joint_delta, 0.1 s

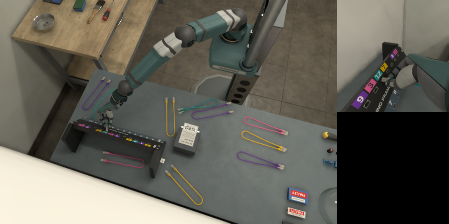R joints -52 66 49 16 62, 549 679 983, -16 66 -73, 99 11 -11, 1, tips 15 34 125, 16 56 126, 7 44 63. Torso joints 667. Base. Camera 78 934 2090, 16 -35 -93, -95 -30 -5

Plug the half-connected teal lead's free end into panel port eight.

R499506490503500499t503517494i503482493m500501500 B500500500
